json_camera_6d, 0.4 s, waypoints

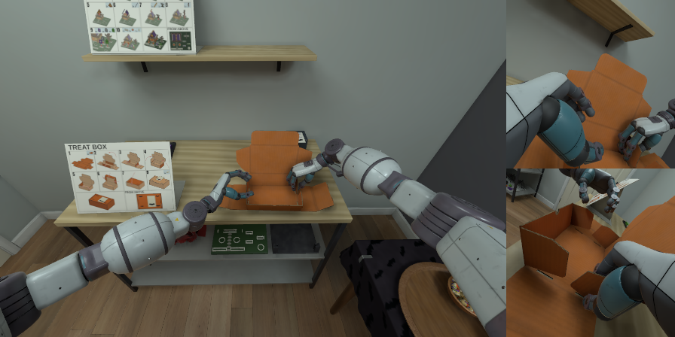R 208 88 953, -14 73 67, -99 -13 -6, 0, tips 23 51 151, 30 67 155, 5 68 154. L -21 70 825, 87 8 48, 18 86 -47, 50, tips 21 -23 153, 30 -93 155, 6 -93 154. Base. Camera 707, 0 -76 -65
{"right": {"position": [0.208, 0.088, 0.953], "rotation": [-0.046, 0.673, -0.738, -0.989, -0.132, -0.059], "gripper": 0.000, "thumb": [0.023, 0.051, 0.151], "index": [0.030, 0.067, 0.155], "middle": [0.005, 0.068, 0.154]}, "left": {"position": [-0.021, 0.070, 0.825], "rotation": [0.454, -0.497, -0.740, 0.185, 0.865, -0.467], "gripper": 0.050, "thumb": [0.021, -0.023, 0.153], "index": [0.030, -0.093, 0.155], "middle": [0.006, -0.093, 0.154]}, "base": [0.000, 0.000, 0.000]}

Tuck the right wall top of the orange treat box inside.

{"right": {"position": [0.208, 0.097, 0.960], "rotation": [-0.045, 0.670, -0.741, -0.990, -0.131, -0.058], "gripper": 0.000, "thumb": [0.025, 0.073, 0.142], "index": [0.029, 0.049, 0.147], "middle": [0.006, 0.059, 0.150]}, "left": {"position": [-0.031, 0.075, 0.824], "rotation": [0.399, -0.489, -0.776, 0.196, 0.872, -0.448], "gripper": 0.050, "thumb": [0.021, -0.023, 0.153], "index": [0.030, -0.093, 0.155], "middle": [0.006, -0.094, 0.154]}, "base": [0.000, 0.000, 0.000]}
